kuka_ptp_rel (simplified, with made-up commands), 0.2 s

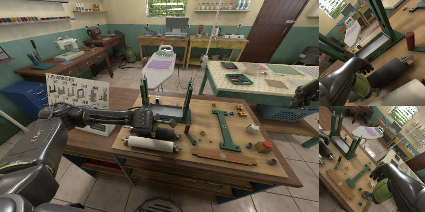R joints 80 72 -24 119 96 -108 29, 353 -327 346, 0 0 -100, 96 27 0, 44, tips 15 17 124, 21 76 125, 4 76 125, -13 77 122, -27 78 109. L joints 75 38 -86 126 41 -90 87, 433 92 65, 0 -1 -100, -100 0 0, 57, tips 15 -10 125, 21 -83 126, 4 -83 125, -12 -83 122, -27 -84 109. Torso joints 437. Base. Head 10 42. Camera 105 13 533, 73 13 -67, 17 -99 0

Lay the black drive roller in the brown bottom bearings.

L: PTP_REL {A1 -1.55, A2 0.10, A3 -0.96, A4 -0.66, A5 -2.11, A6 1.18, A7 0.13}
L: GRIP(47.9)
L: SET_thumb({thumb_x 0.1, thumb_y -9.4, thumb_z -1.0})
L: SET_index({index_x 0.0, index_y 3.6, index_z -1.0})
L: SET_middle({middle_x 0.0, middle_y 2.6, middle_z -1.0})
